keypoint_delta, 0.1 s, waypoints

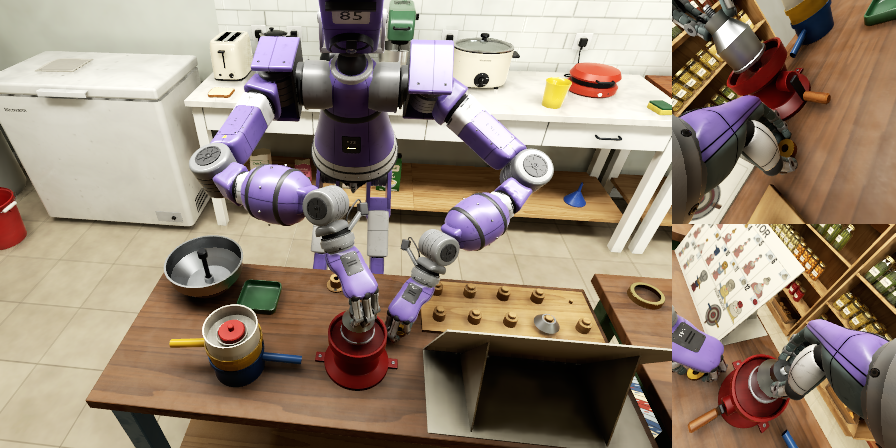R 45 650 554, 0 100 0, 49 0 -87, 35, tips 15 21 124, 21 71 125, 4 70 125, -13 67 122. L 147 812 633, 0 100 0, 65 0 76, 33, tips 15 -21 124, 24 -68 125, 6 -70 125, -10 -43 56. Base. Camera 827, 0 62 79, 100 0 0

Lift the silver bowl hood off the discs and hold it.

R500500500508500485492500515t501517496i499490498m500494499r500498500 L500500500508500510492501490t500504500i500492500m501491500r500503510 B500500500
